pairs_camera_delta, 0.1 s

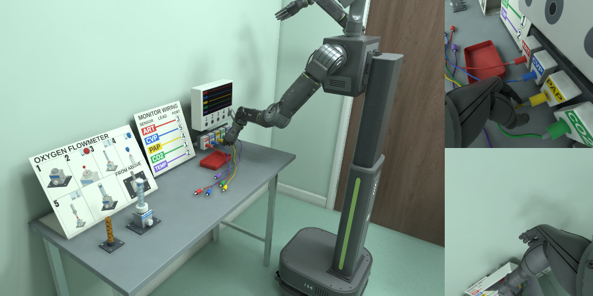R 326 -751 1799, -78 51 -36, -40 3 92, 81, tips 13 -10 103, 18 89 104, 3 90 105, -11 90 102, -24 88 86. L 21 -30 1809, -18 50 84, 53 -67 52, 12, tips 12 -22 104, 12 -57 105, 5 -36 58, -9 -34 53, -18 -33 47. Base. Camera 736, 1 -92 -40

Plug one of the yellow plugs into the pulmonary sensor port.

R: position x=+0 y=+0 z=+0 | L: position x=+0 y=+1 z=+0 rotation rx=-0.1 ry=+0.3 rz=-0.1 thumb thumb_x=+0 thumb_y=+0 thumb_z=+0 index index_x=+0 index_y=+1 index_z=+0 middle middle_x=+0 middle_y=+0 middle_z=+3 ring ring_x=+0 ring_y=+1 ring_z=+2 little little_x=+0 little_y=+0 little_z=+1 | base forward=+0 left=+0 turn_left=+0.0
